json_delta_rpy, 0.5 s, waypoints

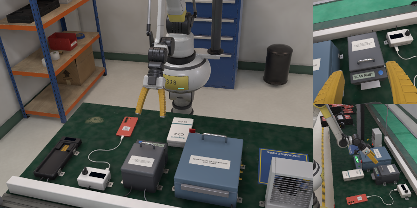R 605 0 236, 62 0 -79, 1 -100 1, 86. Camera 1692 391 1033, -80 -26 -54, -28 96 -6

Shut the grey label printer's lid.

{"done": true}
